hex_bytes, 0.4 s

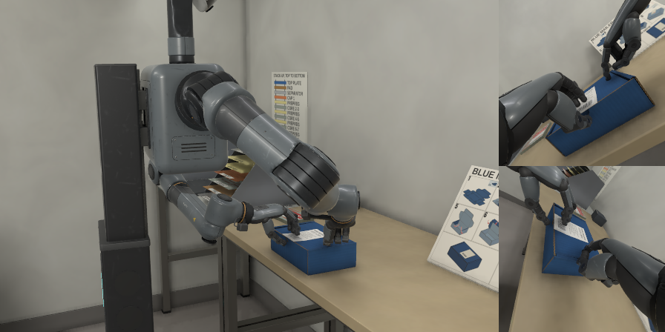R 214 477 1338, 2 99 16, 12 -16 98, 0, tips 35 77 94, 30 110 120, 6 40 65, -13 38 59. L 104 466 1449, 53 82 23, -76 58 -32, 29, tips 17 -24 123, 26 -70 124, 6 -69 124, -15 -69 121. Base. Camera 1344, 0 18 98, 100 2 0

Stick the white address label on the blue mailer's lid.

800800800800800800FFF8008008008007F38068008008008008008007F376884E800800800B13800800800800800800800800800800800800800800800
